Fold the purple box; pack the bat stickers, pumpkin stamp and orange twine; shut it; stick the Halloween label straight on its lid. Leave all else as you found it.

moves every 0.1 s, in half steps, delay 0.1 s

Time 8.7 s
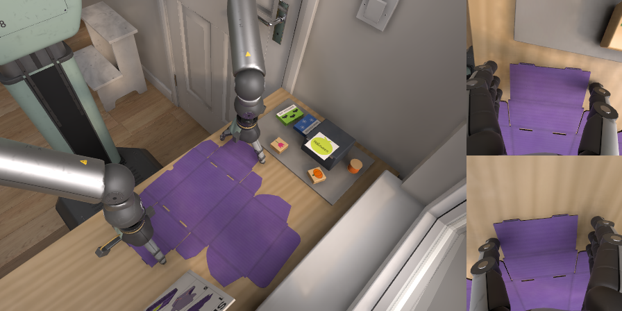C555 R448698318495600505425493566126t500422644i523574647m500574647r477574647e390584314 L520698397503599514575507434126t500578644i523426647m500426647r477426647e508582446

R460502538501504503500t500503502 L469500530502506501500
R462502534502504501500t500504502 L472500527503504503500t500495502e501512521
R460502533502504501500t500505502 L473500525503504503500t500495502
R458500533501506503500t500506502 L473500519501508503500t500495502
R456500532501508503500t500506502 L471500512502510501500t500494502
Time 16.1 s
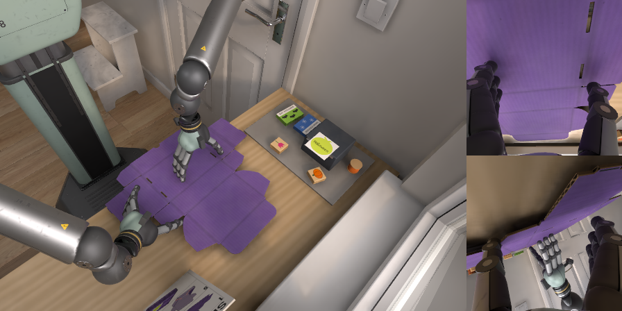C555 R457694337518560578414471542126t500424645i523574647m500574647r477574647e383603313 L486695378513598483581500559126t500575645i523426647m500426647r477426647e507593450

R497498501 L499526502e496512492
L497528501e497508489
L496524501i500503501e496512486
Rt500501500 Li500504502e495514482
Li500505502
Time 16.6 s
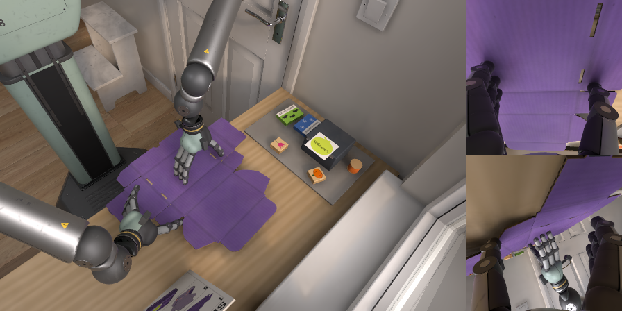C555 R457694337518560578414471543126t500424645i523574647m500574647r477574647e383603313 L487698378511598481580503560126t500577644i523423645m500426647r477426647e507595451

Li500505502
R502498501501496498500 Li500506503
R511502497500488500500 Lt500498501
R523502495498478499500 Li500506503
R532498500499476497500 Lt500497502i500507503
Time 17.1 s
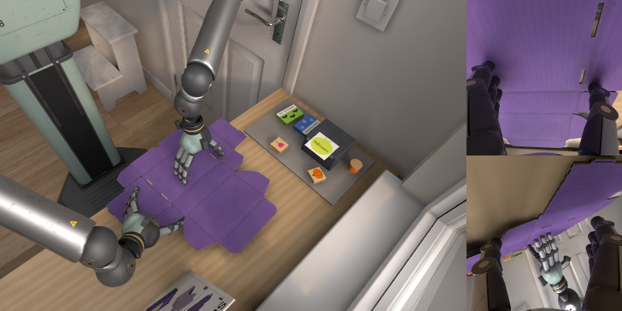C555 R458694336514560579413470538126t500426645i523574647m500574647r477574647e387604316 L487698377511598481580503560126t500577644i523424646m500426647r477426647e507595452

R535494509501480498500 L494522504
R527488515
R520480515t500497498 Lt500495503i500507503
R508470513t500497498 Lt500494503i500508503
R499464515t500495498 Lt500493503
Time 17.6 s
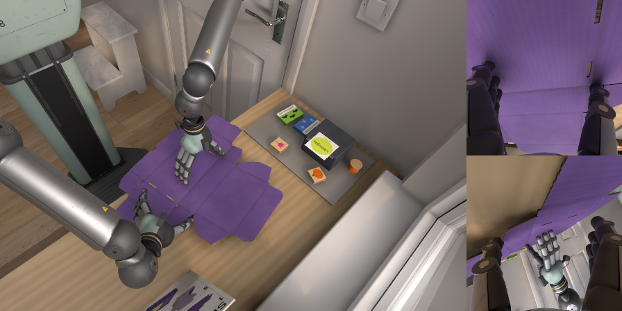C555 R464692336507561579410470531126t500428646i523574647m500574647r477574647e399608330 L487698377511598481578504562126t500579644i523424646m500426647r477426647e507595452

R498472512 Lt500492503i500508503
Rt500495498 Lt500491503
R502492507500494494500t500495498 Li500509504
Rt500495498 Lt500490503
Rt500495498 Lt500489504i500510504
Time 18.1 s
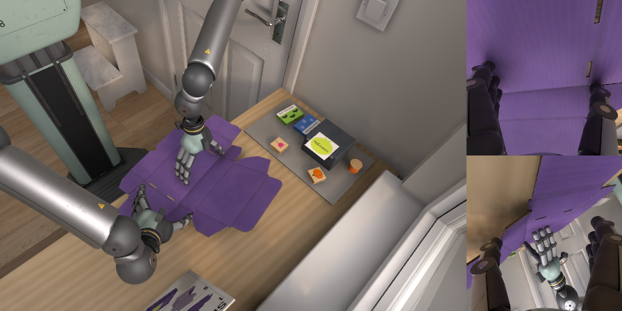C555 R463689337506561579410469530126t500426645i523574647m500574647r477574647e398603326 L487698377511598481578503563126t500579643i523424646m500426647r477426647e507595452

R504492506t500495498 Lt500489504i500511504
R501496498t500495498 Lt500488504
R497500491 L490522505i500511504
R495504484t500495498 Lt500488505i500512504
R493506477
R493512470499504491500 Lt500489505
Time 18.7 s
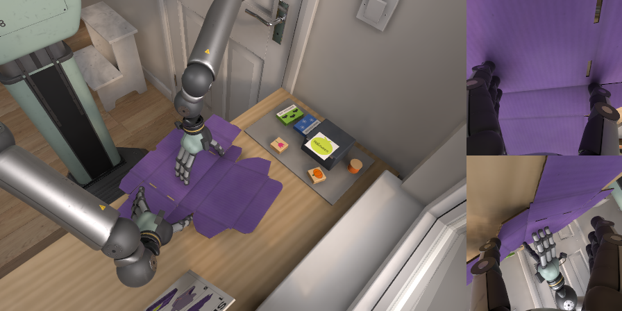C555 R463690335505560580409470529126t500423644i523574647m500574647r477574647e398605328 L487698377512597481578503563126t500577644i523424646m500426647r477426647e507595451

R495518465498508487500 Lt500489504i500514505
R498522466497512484500t500501500
R504524474497514482500t500503501 Li500514505
R511522480497516478500 Li500515505
R513522487497516476500t500502501e471516480
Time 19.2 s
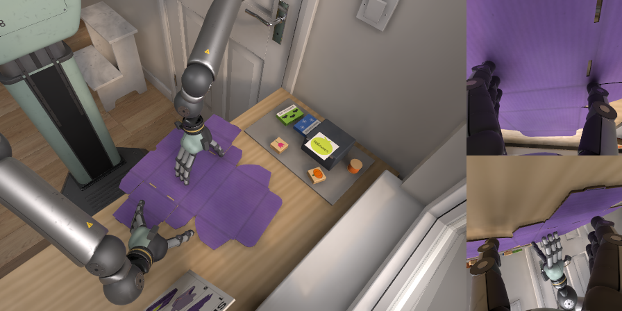C555 R464695327518560578409481536126t500422644i523574647m500574647r477574647e394610326 L487698377512597481578503562126t500575645i523424646m500426647r477426647e507595451

R507512492499510485500e484512491
Re497506501 Li500516505
Ri500497501
hold
R496500499498498499500i500495502 L491518508
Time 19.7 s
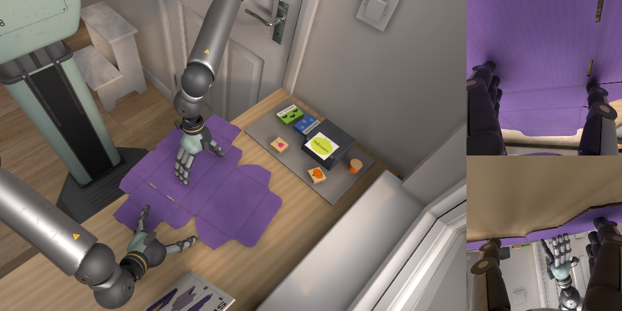C555 R466697325530559575410491543126t500424645i523577645m500574647r477574647e390611323 L487698377512597481578503562126t500575645i523425646m500426647r477426647e507595451

R485484493501490511500 L492498506t500491504i500516506
R471466486501480521500i500495502 L492474504506508496500t500492503
R458458493501480521500i500499501 L485462501508520496500t500497501
R441464500503486518500i500501500 L471462499513534500500t500505498i500499499
R422480508502494513500 L454474500518548504500t500508497i500489496
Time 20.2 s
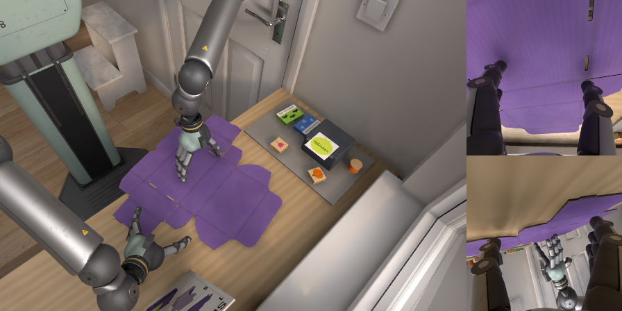C555 R461693322515561578408479533126t500424645i523572647m500574647r477574647e394609325 L486694377511598483582500557123t500567648i523439651m500426647r477426647e507593450

R414492512501498509500e448452439 L448482500521556507500i500487496
R426502514e453478455 L449490502521558507500t500505498i500490497e489482444
R447514514e466498474 L453492504521562507500
R468524513499500502500 L461496504515562507500
R482526511 L467502506506564506500
